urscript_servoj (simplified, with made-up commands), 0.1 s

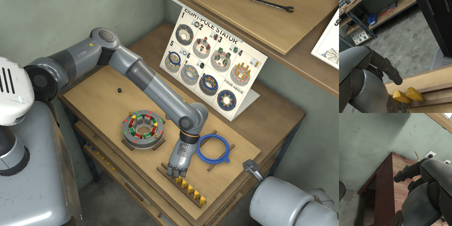R joints 62 84 -34 104 -100 82 -145, 556 -244 494, 0 0 -100, 100 0 0, 71, tips 17 -13 122, 29 105 124, 6 44 75, -13 40 67. L joints 52 55 -75 102 108 -64 -87, 427 118 90, 0 0 -100, 65 76 -1, 17, tips 17 -23 123, 26 -69 125, 6 -44 75, -13 -40 66. Torso joints 862. Base. Camera 241 -393 1200, 17 55 -82, 95 -31 -1
right: servoj([1.0878, 1.4734, -0.5917, 1.8135, -1.7375, 1.4275, -2.5319])
right: rq_move(67)
right: set_thumb([0.017, -0.013, 0.122])
right: set_index([0.029, 0.105, 0.124])
right: set_middle([0.006, 0.044, 0.075])
right: set_ring([-0.013, 0.040, 0.067])
left: servoj([0.9082, 0.9635, -1.3089, 1.7724, 1.8847, -1.1248, -1.5226])
left: rq_move(209)
left: set_thumb([0.017, -0.023, 0.123])
left: set_index([0.026, -0.069, 0.125])
left: set_middle([0.006, -0.044, 0.075])
left: set_ring([-0.013, -0.040, 0.066])
set_torso([0.862])
set_base([0.000, 0.000, 0.0000])

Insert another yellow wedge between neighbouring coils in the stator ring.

right: servoj([1.0881, 1.4710, -0.5930, 1.8098, -1.7387, 1.4270, -2.5340])
right: set_index([0.029, 0.105, 0.123])
right: set_ring([-0.013, 0.040, 0.068])
left: servoj([0.8811, 0.9651, -1.3204, 1.7810, 1.8627, -1.1052, -1.5330])
left: rq_move(224)
left: set_thumb([0.017, -0.027, 0.123])
left: set_index([0.026, -0.064, 0.125])
left: set_middle([0.006, -0.044, 0.074])
set_base([0.000, 0.000, 0.0003])
